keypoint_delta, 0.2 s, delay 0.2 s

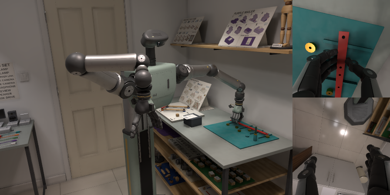R -26 426 986, -1 100 0, 75 1 66, 126, tips 0 -75 145, 23 74 147, 0 74 147, -23 74 147. L 725 770 1845, -3 100 -2, 89 4 46, 17, tips 0 18 144, 23 -17 146, 0 -17 146, -23 -17 146. Base. Camera 800, -1 27 96, 100 5 0

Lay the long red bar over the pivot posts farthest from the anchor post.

R500500500 L499467499486499494513500508t500481492i500512496m500511497r500511496 B500500500
